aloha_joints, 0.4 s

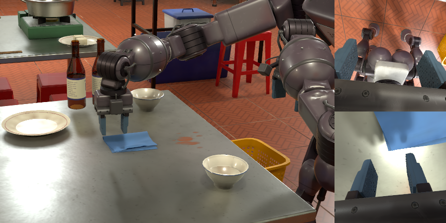R joints 106 41 -48 60 -118 93 -48, 900 -146 691, 0 -1 -100, -99 11 0, 46. L joints 98 46 -51 144 78 -115 111, 490 64 801, 0 0 -100, 0 -100 0, 94. Torso joints 27. Camera 1309 1191 1273, -36 -86 -36, -93 38 3
[1.715, 0.805, -0.887, 2.510, 1.368, -2.009, 1.940, 1.00, 1.858, 0.720, -0.836, 1.051, -2.066, 1.619, -0.829, 0.49, 0.027]

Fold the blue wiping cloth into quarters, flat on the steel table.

[1.715, 0.806, -0.887, 2.510, 1.368, -2.009, 1.939, 1.00, 1.809, 0.748, -0.846, 1.030, -2.064, 1.555, -0.914, 0.49, 0.027]
